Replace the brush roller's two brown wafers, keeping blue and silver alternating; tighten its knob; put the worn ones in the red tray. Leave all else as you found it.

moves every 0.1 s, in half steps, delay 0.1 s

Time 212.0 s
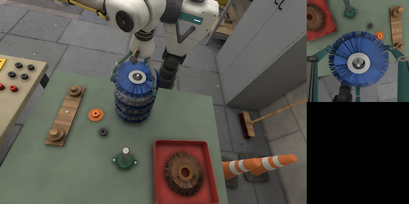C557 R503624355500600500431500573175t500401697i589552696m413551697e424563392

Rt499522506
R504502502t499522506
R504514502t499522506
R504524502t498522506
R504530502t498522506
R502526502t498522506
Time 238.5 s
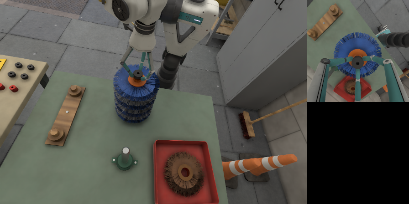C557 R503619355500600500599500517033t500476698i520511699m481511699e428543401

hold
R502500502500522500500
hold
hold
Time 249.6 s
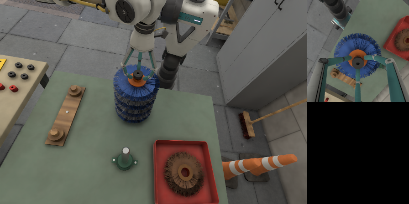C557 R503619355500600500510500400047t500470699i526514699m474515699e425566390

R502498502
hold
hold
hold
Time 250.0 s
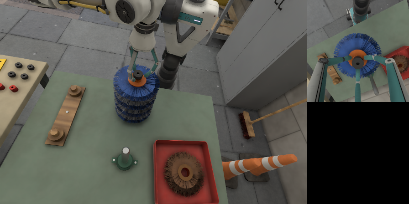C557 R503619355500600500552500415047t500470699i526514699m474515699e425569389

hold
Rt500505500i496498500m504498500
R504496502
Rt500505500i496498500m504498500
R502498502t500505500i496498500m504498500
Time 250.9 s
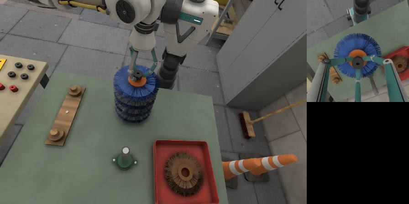C557 R503619355500600500551500414036t500476700i520512700m478513700e425569389

R502498502498628500500t500511497i487493496m513491496
R502498502498644500500i488494496e493480522
R504498502500650500500i487494496
R504498502500650500500
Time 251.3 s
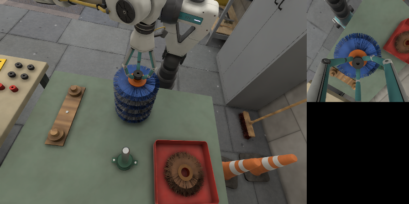C557 R503619355500600500493500400033t500477699i520510699m479513700e425566390

R502498502500652500500m512492496e495480520
R504498502500652500500
R504498502498652500500e495474524
R502498502500650500500
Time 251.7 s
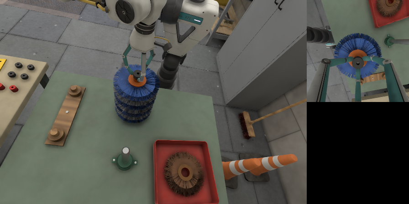C557 R503619355500600500420500440033t500478699i520511699m479513700e425562392

R502496502500650500500
R502498502500650500500e499480518
R504498502500652500500
R504498502498652500500
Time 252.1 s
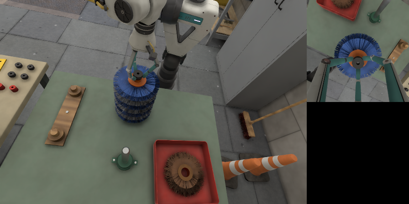C557 R503619355500600500402500522033t500477699i520510699m480513699e425558394

R504498502500652500500t500509498i486495496m511492496e499476520
R504498502500650500500t500510497i484494495m512491495
R504496502500650500500t500509498i486495496m510492496
R504496502500650500500i485495495m511492496
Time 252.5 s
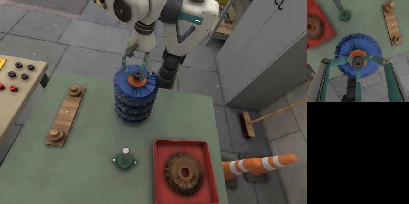C557 R503619355500600500453500588033t500477699i520510699m480513699e425553397

R504498502500652500500t500511497i483494495m513491496e501478518
R504498502500652500500t500513496i481493494m515490495
R504496502500652500500t500509498i486496496m510493497e505472520
R504496502500650500500t500510498i485495496m511492497
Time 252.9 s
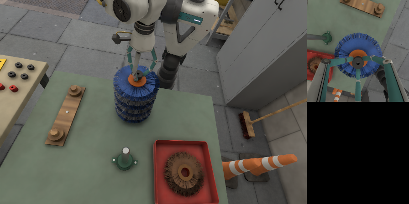C557 R503619355500600500536500593033t500477699i520511699m480513699e426549399

R504496502500650500500t500511497i484494495m513491496
R504498502500650500500t500513496i482493494m515490494e505474520
R504498502500652500500t500514496i481493494m516490494
R504498502500644500500
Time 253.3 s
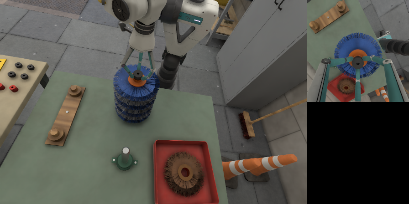C557 R503619355500600500594500533033t500477699i520511699m480512699e428544401

R504496502500604500500
Ri482492494m517491494
hold
hold
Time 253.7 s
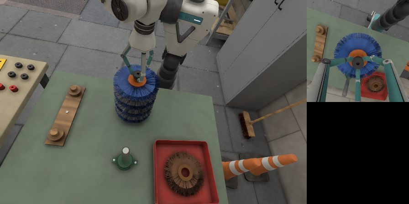C557 R503619355500600500595500470033t500478699i519511699m479512699e429540403

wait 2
R504498502t500507498i491496497m509495497
Rt500501500i500500501m500500501
Rt500499500i501501500m499500500
R504496502500492500500t500499500i501501500m499501500
R504498502500454500500t500498499i502501499m499501499e492512502
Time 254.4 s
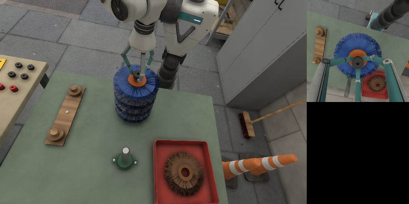C557 R503619355500600500595500467036t500476699i521511700m478513700e429540403

R502498502500408500500t500498500i502501500m498501500
R502498502500372500500t500496500i503502500m497502500
R502498500500356500500i503502500e486534491
R502498500498350500500
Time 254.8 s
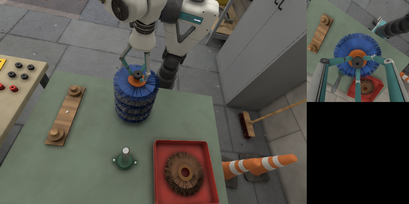C557 R503619356500600500600500508041t500473699i523513699m476514699e428543402

R502498500498350502500m499500500
R504498502500350502500i501501500e486530491
R502498502500350502500
R504498502500350500500t500499500
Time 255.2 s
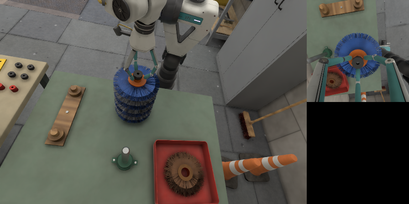C557 R503619355500600500560500580046t500471699i525514699m474515700e427548399

R502498502500348500500e488530495
R502498502500348500500
R502498502500350500500
R504498502500350500500e492528494
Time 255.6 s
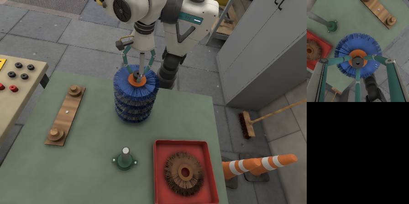C557 R503619355500600500478500597047t500470699i526515699m474515700e426552397

R502498500500350500500
R502498500500350502500
R504498502500350500500e494526494
R504498502500348500500
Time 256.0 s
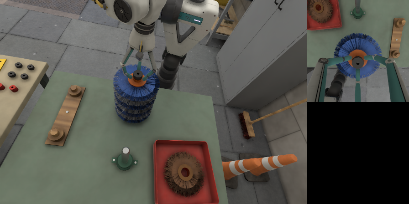C557 R503619355500600500412500547047t500470699i526515699m474515700e425556395

R504498502500348500500
R502498502500348500500e494530494
R502498502500350500500
R504498502500350500500e494526496
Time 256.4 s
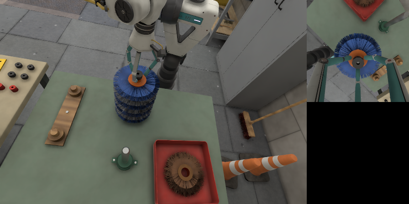C557 R503619355500600500407500463047t500470699i526515699m474515700e425561393

R504498502500350500500
R502498502500350500500
R502498500500350500500e496526496
R502498500500350500500
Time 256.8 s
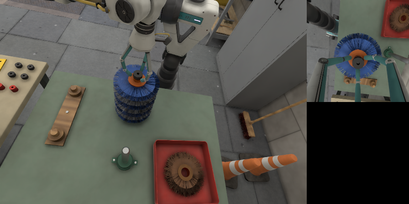C557 R503619356500600500467500406047t500470699i526515699m474515700e424565391

R504498500500356502500
R504498502500396502500
hold
R502498502500478500500
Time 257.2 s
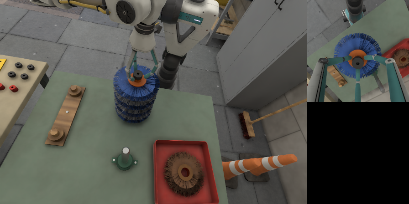C557 R503619355500600500544500410047t500470699i526515699m474515700e425568389

hold
hold
hold
hold
R504496502t500504500i496498500m504497500
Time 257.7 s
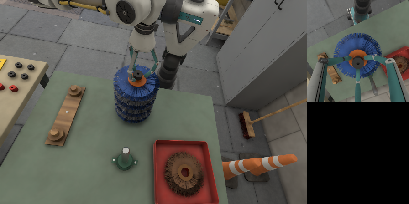C557 R503619355500600500553500415047t500470699i526515699m474515700e425569389

hold
Rt500504500m504498500
Rt500504500i497498500m505498500
R502500502t500504501i497498501m501500500
R502500502500508500500t500504501i497498501e494498510
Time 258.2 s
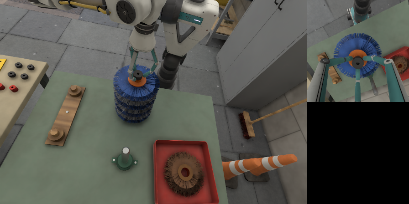C557 R503619355500600500553500415038t500475699i522512699m478513700e425569389

R504500502500548500500t500501500i498499500m504498499e491492514
R504498500500594500500t500506498i492495497m511493497
R504498500500630500500t500509496i487493495m515491495e493482518
R504498502500644500500i488495496m513492496
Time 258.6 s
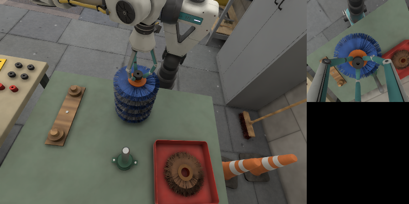C557 R503619355500600500533500406035t500476700i521511700m479513700e425567390

R504496502500650500500m511493496
R504496502498650500500e495480520
R504496502500650500500i488495496m511492497
R504496502500650500500e495476522
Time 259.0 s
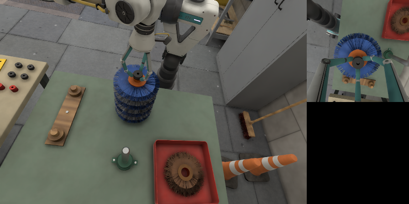C557 R503619355500600500452500412033t500477699i520511699m480512699e425564391

R502496502500652500500
R502496502500652500500
R502496502500652500500e497480520
R502496502500650500500
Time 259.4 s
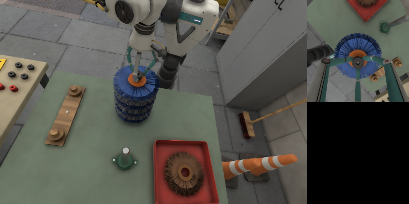C557 R503619355500600500402500479033t500477699i520511699m480512699e425560393

R502496502500650500500
R502496502498650500500e499476522
R502496502500652500500
R504496502500652500500
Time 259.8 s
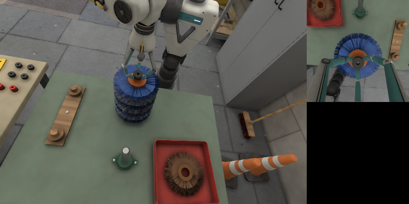C557 R503620355500600500420500560033t500477699i520511699m480511699e425556395

R504496502500652500500e501480516
R504496502500650502500
R504496502500650502500e503472518
R502496502500650500500
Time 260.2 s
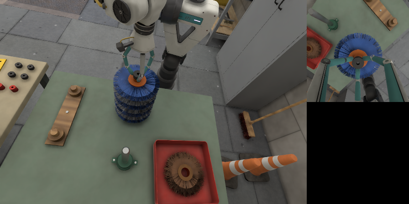C557 R503620355500600500494500600033t500477699i520511699m480511700e426552398

R502496502498652500500
R502496502498652500500e503476520
R504496502500652500500
R504496502500650500500e507470520
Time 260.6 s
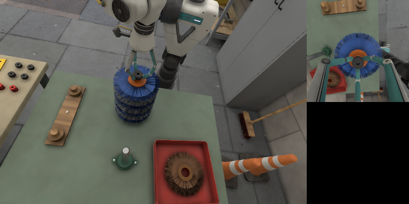C557 R503620355500600500572500569033t500477699i520511699m480511700e427547400

R504496502500650500500
R504496502500642500500
R504496502500604500500
R504496502500558500500
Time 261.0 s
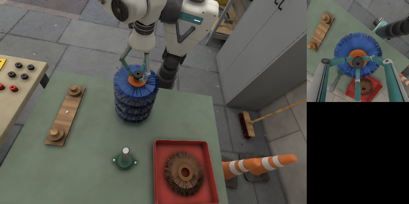C557 R503620355500600500600500492033t500477699i520511699m480511700e428542402

hold
hold
hold
Rt500510498i487495496m512492496
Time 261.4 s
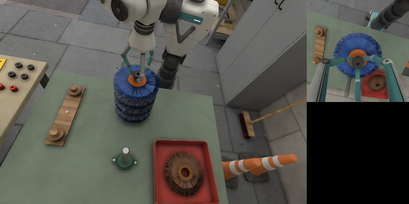C557 R503620355500600500594500467033t500477699i520511699m480511700e429541403

Rt500505499i493497498m506496498
R504498502t500500499i500500501m500500501
Rt500499500i501501500m499501500
Rt500499500i501501500m499501500
R502496502500474500500t500498500i502501499m499501499
R502496502500428502500t500498500i503501500m498501500e492514500
R502496502500386502500t500497500i503502500m497502500
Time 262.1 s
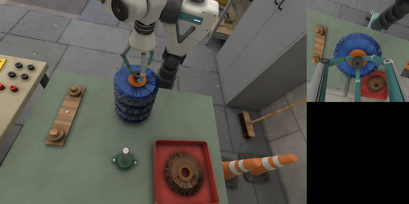C557 R503620355500600500597500474039t500474699i522512699m477512700e429541403

R502498502500362502500t500499500
R502498500500354500500t500499500i502502500m498502500e486534491
R502500500500352500500t500499500
R504498502500350500500
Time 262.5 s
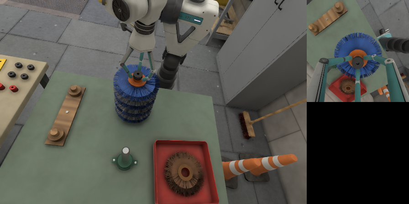C557 R503619355500600500588500548044t500472699i525514699m474514700e427545401

R504498502500350500500e488532491
R502498502500350502500
R502498500500350502500
R502498502500348500500e492532492
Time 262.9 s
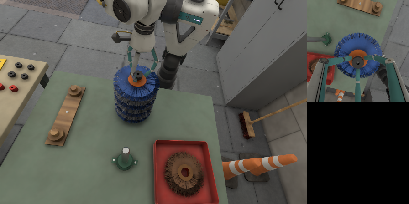C557 R503619355500600500521500598046t500471699i526514699m474515700e426550399

R504498500500348500500
R502498502500348500500
R504498502500350500500e492528494
R502498502500350500500
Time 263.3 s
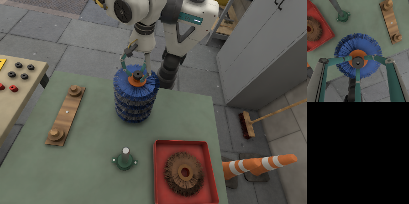C557 R503620355500600500439500579046t500471699i526514699m474515700e425554396

R502498502500350500500
R502498502500350500500e492528496
R502498502500350500500
R504498500500350500500e492522498
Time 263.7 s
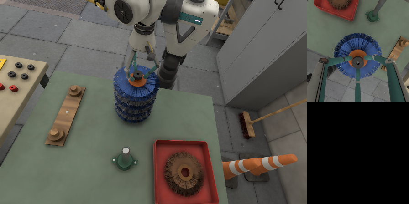C557 R503620355500600500400500506046t500471699i526514699m474515700e425559394

R504498502500348500500
R504498500500348500500
R504498502500348500500e498528492
R502498502500350500500
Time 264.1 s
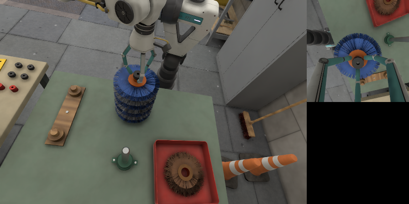C557 R503620355500600500431500428046t500471699i526514699m474515700e425562392

R502496502500350500500e494524498
R502498502500350500500
R504498502500350502500
R504498500500376500500e496518496
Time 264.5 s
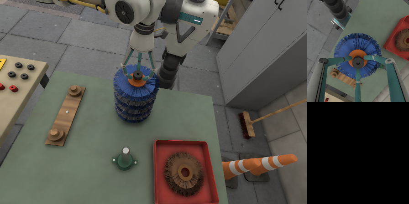C557 R503619355500600500510500400046t500471699i526514699m474515700e424566391

R504498500500420500500
hold
hold
R502498502
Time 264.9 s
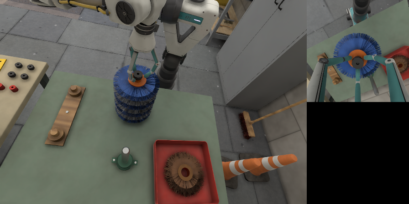C557 R503619355500600500552500415046t500471699i526514699m474515700e425568389

hold
Rt500501500i498499500m503498499
Rt500504500i496498500m505497499
R504496502t500504501m505497500
Rt500504500i496498500m504498500
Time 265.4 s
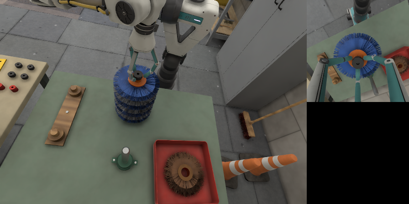C557 R503619355500600500552500415040t500474699i523513699m477513699e425568389

R504498502t500504500i496498500m499501500
Rt500505500i496498500
R502502502500508500500t500501500i499500500m502499500
R502500500500546500500t500514495i482489493m521488493
R502498500500588500500t500526490i467480485m536480485
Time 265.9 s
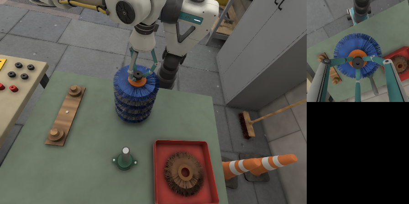C557 R503619356500600500552500414036t500477700i520512700m477513699e425568389

R504498500500622502500t500524491i469482486m531482487e493484514
R504496502500636502500t500527490i464481483m533480485
R504496502498642500500i463481483
R504496500498642500500e493482520
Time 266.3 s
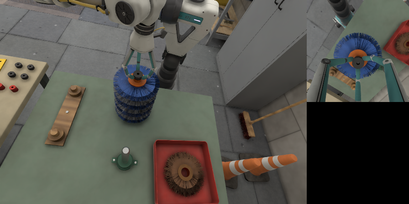C557 R503620355500600500496500400031t500479698i520510699m481512699e425566390

R504496500500644500500
R504496500500644500500t500530488i459477480m538478482e495480518
R502496500500644500500t500532487i457476478m540477480
R502496500500644500500t500534486i456474476m543476478e495480520
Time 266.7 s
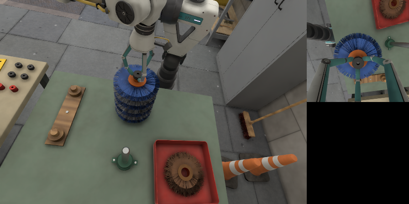C557 R503620355500600500425500434031t500479698i519511699m480511699e425562392

R502496500500642500500t500538484i451472472m547474474
R502496500500642500500t500537484
R502496502500644500500e497480520
R502496502500644500500
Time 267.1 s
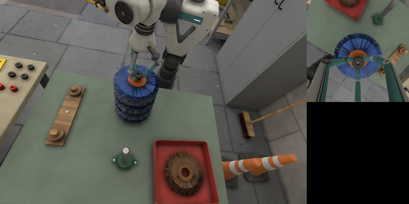C557 R503620355500600500400500510031t500479698i519511699m481511699e425559394

R502496502500644500500
R502496502500638500500e499478520
R502496502500620500500
R502496504500596500500
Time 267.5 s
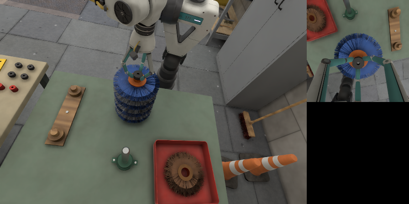C557 R503620355500600500439500579031t500479698i520511699m481511699e425555396

R502496504500580500500
R502496504500570500500i452472473m546473475
R502496504500568502500
R502496504500568502500i451472472e499486512
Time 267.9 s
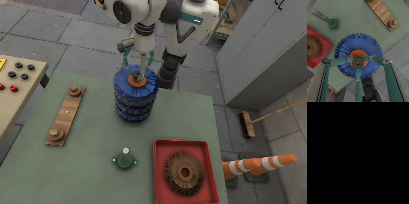C557 R503620355500600500486500599031t500479698i520510699m481512699e426552397

R502496504500568500500
R502496504498568500500
R502496504498568500500t501537485i450474473
R500496504500568500500t501537485m543471476
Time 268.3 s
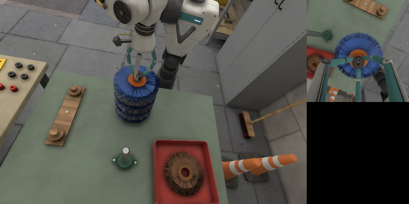C557 R503620355500600500524500597031t500479698i521509699m483513698e426550398

R500496504500568500500t501537485i448476473
R500496506500568500500t501537485i447478473m540469476
R500496506500568500500e499488514
R500496506500566500500t501537485i445480472m538467476
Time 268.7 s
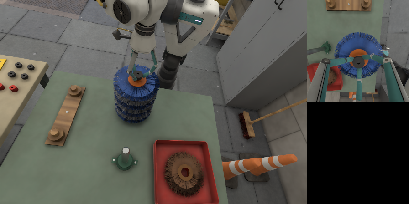C557 R503620355500600500559500581031t500479698i523507699m486514698e426549399

R500496508500556500500
R500496508500542500500t501537485i443483472m534464477
R499496510500532500500t501537485i441485472m533463477
R499496510500528500500t502537485i440486472m531462477
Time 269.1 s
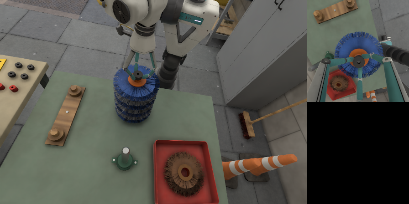C557 R504620354500600500581500559031t500479698i526505699m489516698e427547400

R502498504500496500500t502537485i440487471m531461477
Rt502536485i439488471m530460477
Rt502536485i439488471m530459477
Rt502536485i439488471
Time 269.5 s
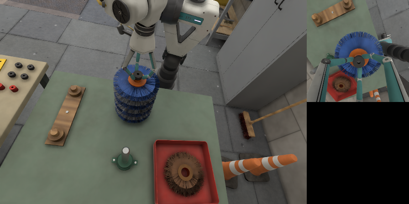C557 R503620354500600500583500556031t500479698i525506699m487514698e427547400

Rt502536485m532461476
Rt502528490i453484479m530477484
Rt501510497i483496496m509490496
Rt500499500i500500501m499500500
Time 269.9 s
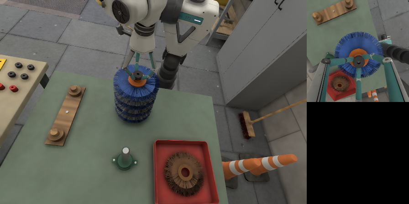C557 R503620354501600500582500558031t500479698i525506699m486512698e427547400

Rt500499500i500501500m498500500
R502498504500502502500t500498500i500502500m498500500
Rt500499500i501502500m498500500
R504494502t500495500i504504500m494502500
